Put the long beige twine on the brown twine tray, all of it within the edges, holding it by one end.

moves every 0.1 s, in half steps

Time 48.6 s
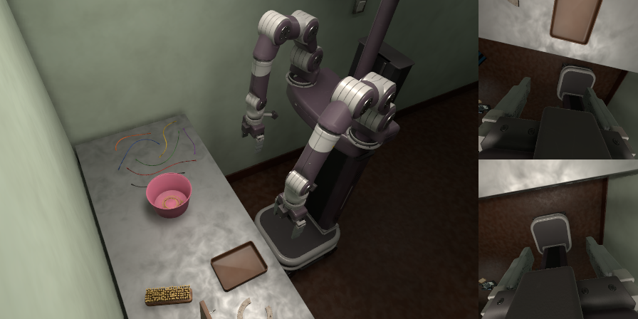C548 R532759503500600500451500587094e542634511 L558750400500600500451500587094e585634426

R502498501 L501498503
B503497500
B509491500
R498500503 B519482500
B528473500
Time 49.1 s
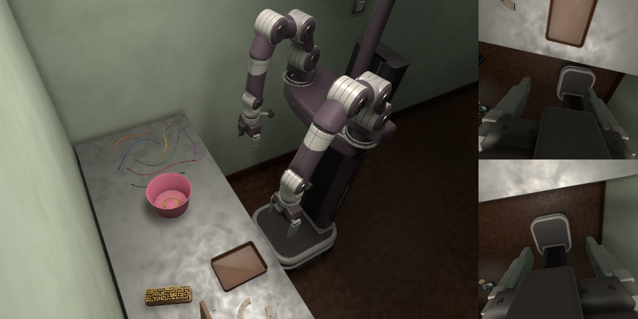C548 R526758504499600500451500587094e537634512 L552750402499600500451499587094e580634427

B536465500
B541459499
B545456499
B547454499
B546455500
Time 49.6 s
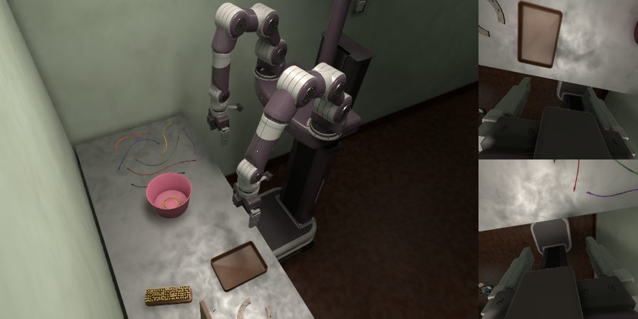C548 R494759513500600500451500587094e507634520 L519750411500600500451500587094e550634435

B543458500
B539462500
B532468499
B524477499
B515486500
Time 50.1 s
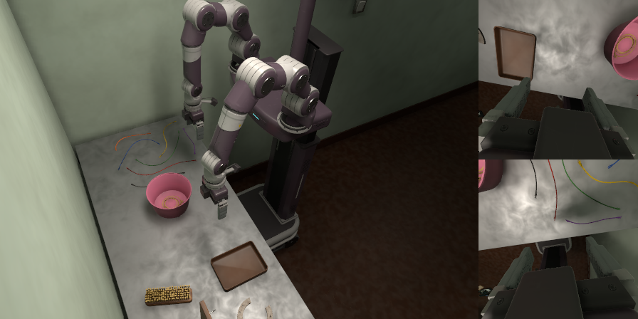C548 R472759520500600500451500587094e483633528 L497750418500600500452500587094e525634442

hold
hold
hold
hold
hold
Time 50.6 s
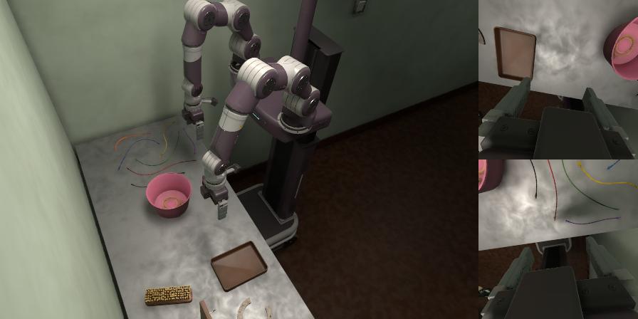C548 R471759519500600500451500587094e481634528 L496750417500600500451500587094e524634443

hold
hold
hold
hold
hold
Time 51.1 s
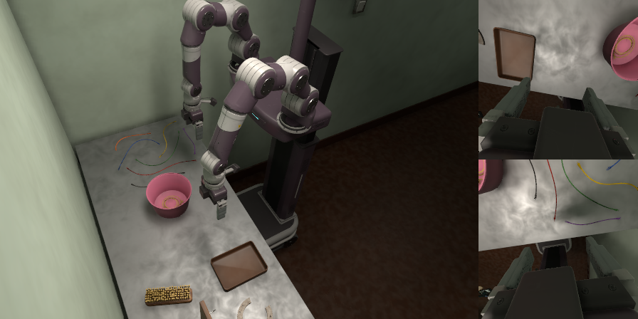C548 R471759519500600500451500587094e481634528 L496750417500600500451500587094e524634443

L492502509
L480506518500500500495
L458512533
L442518549500502500496
L427524561
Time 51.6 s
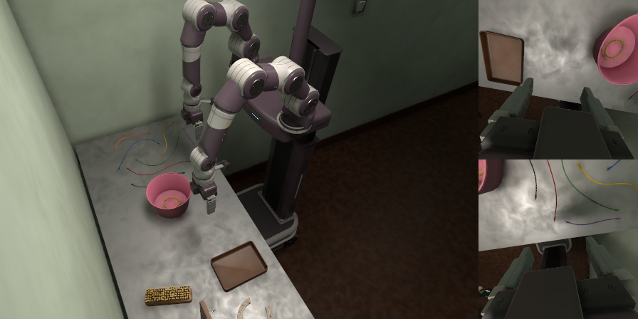C548 R471759519500600500451500587094e481634528 L486753425500600500452500588085e518637446

L420528565499502502495
L416528568
L417528566499502502495
L417528566
L417528566502500501496
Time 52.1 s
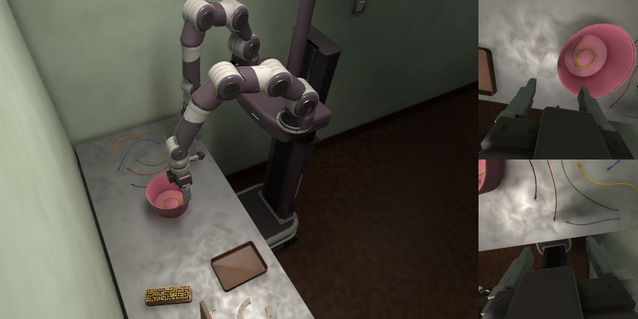C548 R471759519500600500451500587094e481634528 L466760440501600499453501588075e504647456

L422526562
L434522553501502503500
L451516540
L471508524
L486502510
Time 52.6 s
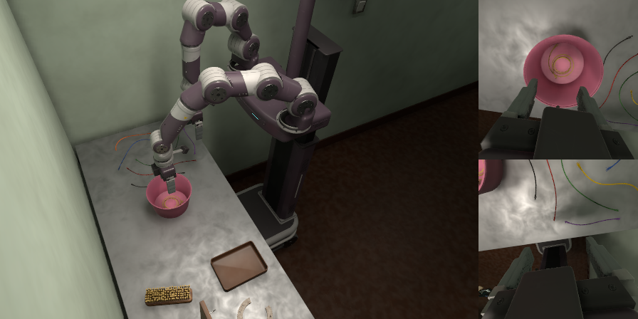C548 R471759520500600500451500587094e481634528 L450766452500600500454500589071e496657464

hold
hold
hold
hold
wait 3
L503504502500496500460
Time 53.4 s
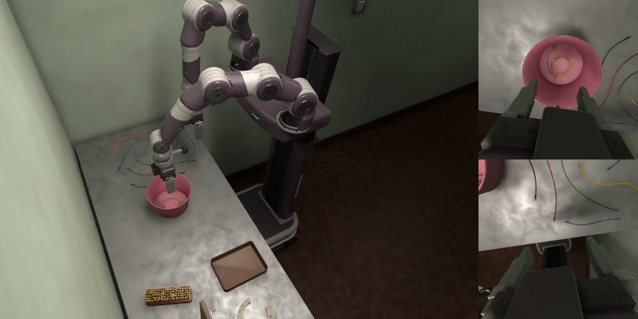C548 R471759520500600500451500587094e481634528 L450766452500600500454500589071e496658464

L502512504500490500460
L501528506500482500460
L501542506500474500478
L500552507500468500500
L500556507499466502500
